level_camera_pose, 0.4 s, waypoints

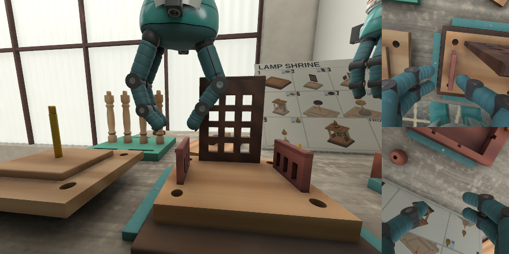R 358 -34 268, 0 100 0, -94 0 -35, 45, tips 0 -32 145, 12 30 146, -12 30 146. L -19 12 175, -5 100 1, 100 5 -6, 27, tips 0 23 145, 12 -22 147, -12 -22 147. Base. Camera 117, 0 14 99, 100 0 0
R589492317500600500406500465045t500500500i500500500m500500500 L495503294495600501600505494027t500500500i500500500m500500500 B500500500

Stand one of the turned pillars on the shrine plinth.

L483491301497600501598503521029t500501501i500499500m500499500
